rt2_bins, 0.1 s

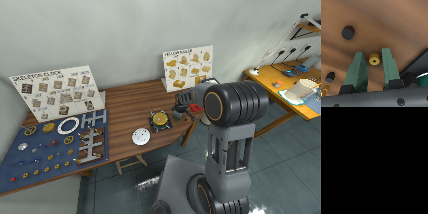R 424 190 20, 0 0 -100, -96 28 0, 24. Base. Head 17 52. Camera 12 189 643, 59 18 -79, 29 -96 0

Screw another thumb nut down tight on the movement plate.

0 128 128 128 128 128 128 189 128 128 128 128 128
